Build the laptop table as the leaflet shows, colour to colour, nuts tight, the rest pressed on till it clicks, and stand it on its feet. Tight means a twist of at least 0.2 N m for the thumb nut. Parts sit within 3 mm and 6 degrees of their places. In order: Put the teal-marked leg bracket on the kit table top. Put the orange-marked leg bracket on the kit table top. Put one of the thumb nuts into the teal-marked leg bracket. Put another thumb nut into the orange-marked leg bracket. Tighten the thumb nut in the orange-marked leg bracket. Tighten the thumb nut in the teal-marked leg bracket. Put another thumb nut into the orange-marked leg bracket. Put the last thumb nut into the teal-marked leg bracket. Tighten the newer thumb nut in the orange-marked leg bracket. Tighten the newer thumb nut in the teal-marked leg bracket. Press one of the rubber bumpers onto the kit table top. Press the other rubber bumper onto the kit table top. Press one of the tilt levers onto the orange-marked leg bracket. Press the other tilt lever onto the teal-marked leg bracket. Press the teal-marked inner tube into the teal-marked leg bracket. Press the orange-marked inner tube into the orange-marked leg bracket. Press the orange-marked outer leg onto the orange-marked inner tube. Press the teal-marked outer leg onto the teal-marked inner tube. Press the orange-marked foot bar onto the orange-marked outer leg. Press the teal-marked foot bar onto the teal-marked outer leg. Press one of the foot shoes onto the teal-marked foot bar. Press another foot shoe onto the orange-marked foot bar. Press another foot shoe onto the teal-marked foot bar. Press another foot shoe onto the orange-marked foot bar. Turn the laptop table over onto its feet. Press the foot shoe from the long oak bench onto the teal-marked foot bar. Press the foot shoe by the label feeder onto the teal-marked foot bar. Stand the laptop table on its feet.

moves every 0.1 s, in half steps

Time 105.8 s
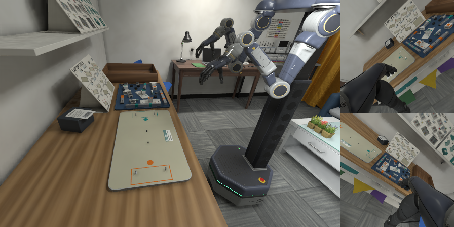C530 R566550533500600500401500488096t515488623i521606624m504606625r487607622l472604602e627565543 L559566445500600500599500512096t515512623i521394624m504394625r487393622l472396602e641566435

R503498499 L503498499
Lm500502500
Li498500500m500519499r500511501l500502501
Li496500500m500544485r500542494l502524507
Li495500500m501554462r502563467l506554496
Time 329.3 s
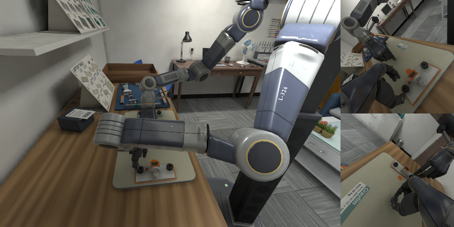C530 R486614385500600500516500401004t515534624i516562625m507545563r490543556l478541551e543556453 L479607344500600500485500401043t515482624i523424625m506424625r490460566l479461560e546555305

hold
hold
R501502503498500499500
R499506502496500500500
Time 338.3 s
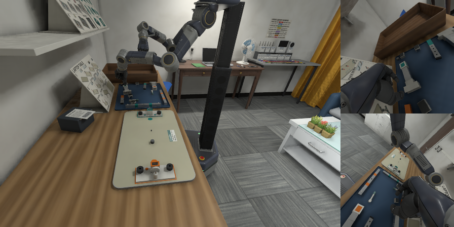C530 R459564546500600498516498401014t515526624i515568625m506543574r490540566l479539560e504545617 L421602524500600500546500411015t515474625i515433625m506456574r490460566l478461560e504550474

B513451500
B512455500
B511459500
B509464500
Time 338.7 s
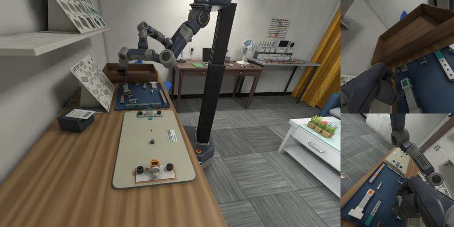C530 R456564567500600498516498401014t515526624i515568625m506543574r490540566l479539560e501545638 L418602545500600500546500411015t515474625i515433625m506456574r490460566l478461560e500550495

B508469500
B507474500
B506479500
B504485500
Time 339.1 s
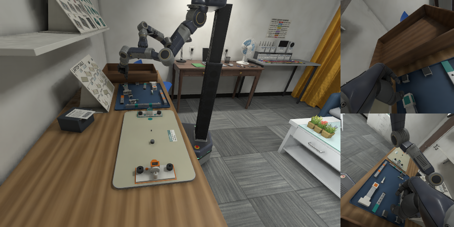C530 R454564579500600498516498401014t515526624i515568625m506543574r490540566l479539560e499545650 L416602558500600500546500411015t515474625i515433625m506456574r490460566l478461560e498550508

B502490501
hold
hold
hold
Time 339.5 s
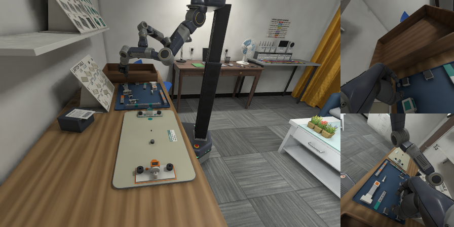C530 R453564582500600498516498401014t515526624i515568625m506543574r490540566l479539560e498545653 L415601560500600500547500412015t515474625i515433625m506456574r490460566l478461560e498550510

hold
hold
hold
hold
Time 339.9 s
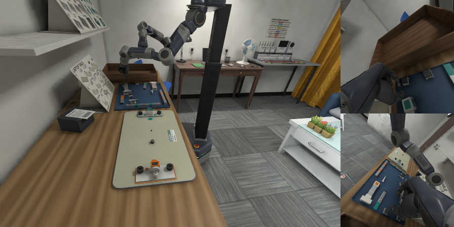C530 R453564581500600499516499401014t515526624i515568625m506543574r490540566l479539560e498545652 L415602560500600501547501412015t515474625i515433625m506456574r490460566l478461560e498550510

hold
hold
L460510519500474500500
L424524538500454500500
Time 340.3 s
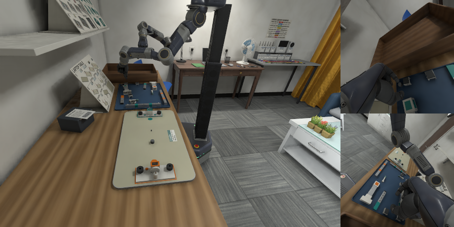C530 R453564581500600499516499401014t515526624i515568625m506543574r490540566l479539560e498545652 L412603561500600501554501416015t515474625i515433625m506456574r490460566l478461560e496549512

L441536532498466499500
L475542516499484502500
L495528504
L503508499499498502500
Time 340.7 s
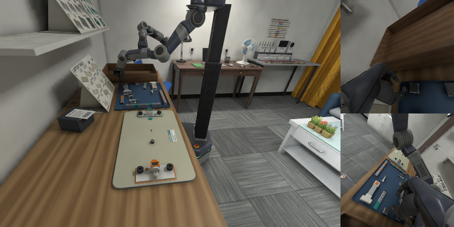C530 R453564582500600498516498401014t515526624i515568625m506543574r490540566l479539560e498545652 L403611565500600500567500425015t515474625i515433625m506456574r490460566l478461560e491547519

hold
hold
hold
hold
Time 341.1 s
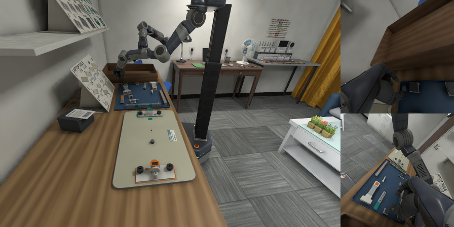C530 R453564581500600499516499401014t515526624i515568625m506543574r490540566l479539560e498545652 L403611565500600500567500426015t515474625i515433625m506456574r490460566l478461560e491547519

hold
L503496502
L503496504
hold
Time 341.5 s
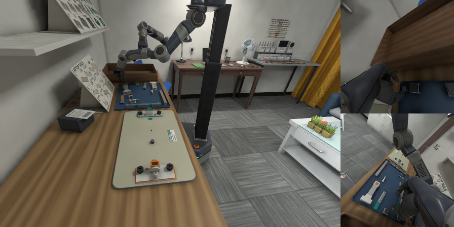C530 R453564581500600498516499401014t515526624i515568625m506543574r490540566l479539560e498545652 L403611566500600500567500426015t515474625i515433625m506456574r490460566l478461560e491547519

hold
hold
L503512499
L503526499
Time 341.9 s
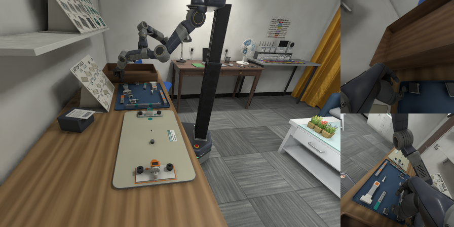C530 R453564581500600498516499401014t515526624i515568625m506543574r490540566l479539560e498545652 L403612566500600500567500426015t515474625i515433625m506456574r490460566l478461560e491547519

L504528500
L504522500
L504522500
L503520499
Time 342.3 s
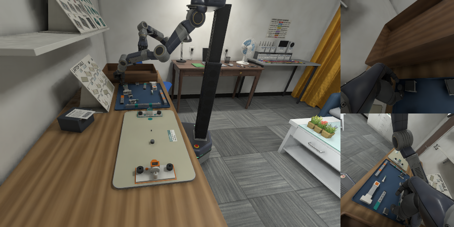C530 R453564581500600498516499401014t515526624i515568625m506543574r490540566l479539560e498545652 L403619566500600500567500426015t515474625i515433625m506456574r490460566l478461560e490547522

L504510497502500501500
L507502495
L506500497
L504502500t500493500i500504500
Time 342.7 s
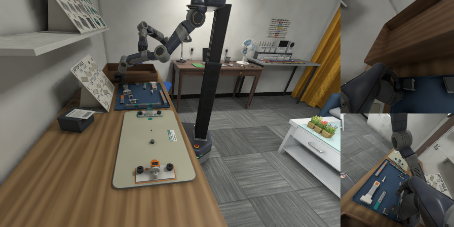C530 R453564581500600498516499401014t515526624i515568625m506543574r490540566l479539560e498545652 L404620565500600500567500426015t515474625i515433625m506456574r490460566l478461560e491548522

Li500505500
Lt500493500i500505500
Lt500494500i500505500
Lt500494500i500505500
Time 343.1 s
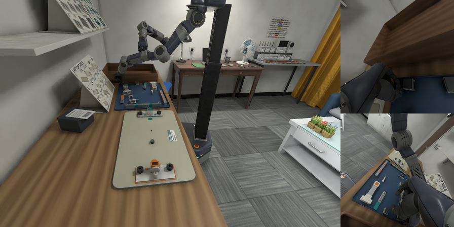C530 R453564581500600498516499401014t515526624i515568625m506543574r490540566l479539560e498545652 L404620565500600500567500426005t515467625i515438626m506457574r490460566l478461560e491548522

L503498499t501496499i501503499
Lt501491497i501508497m500500498r500500498l501500498
Lt501486495i502513495m500500497r500500497
L502492501t501486494i502514495m500500497r500500497l501500497
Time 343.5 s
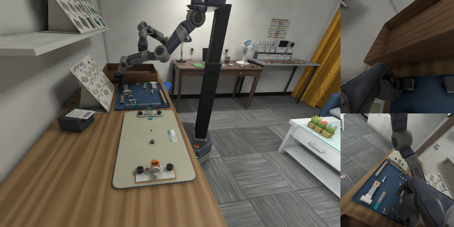C530 R453564581500600498516499401014t515526624i515568625m506543574r490540566l479539560e498545652 L404620565500600500567500426003t515465625i515439625m506456573r490460564l479461558e491548522

L502466501t501485495i502515496m500500497r500500497
L506440497500498500500t502490497i502510497m500500497r500500497l501500497
L515438476500488500500t501494498i501507498m500500497r500500497e521506459
L525454455500476500500t501493498m500500497r500500497l500500498e539518455
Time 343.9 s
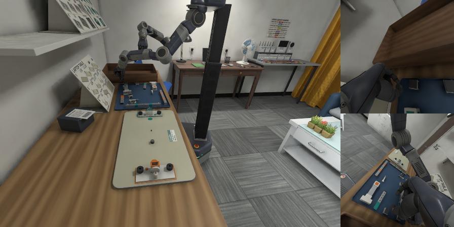C530 R453564581500600498516498401014t515526624i515568625m506543574r490540566l479539560e498545652 L406609561499600500572501430003t515466624i516439625m506456569r490460560l480461555e494549516

L541474427501464498500t501491497i501509497m500500497l500499498
L553486404499452497500t502489497i502510497m500500497r500499498
L557490392498448499500t502487496i502511496m500500497r500499498l500499498
L557492390500448500500t502486496i502512496m500500497
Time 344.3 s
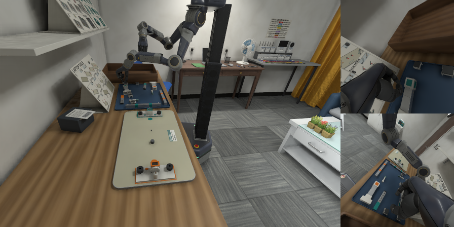C530 R453564581500600498516499401014t515526624i515568625m506543574r490540566l479539560e498545652 L417605540499600500592501460002t515465624i516440625m507456565r491459558l479460552e513559510

L556494391500448500500t502485495i502514495m500499498r499499498l500499499
L556496391498448499500l500499499
L557496390499448497500m500499499r499499499
L557498390499450497500r500498499l500499499
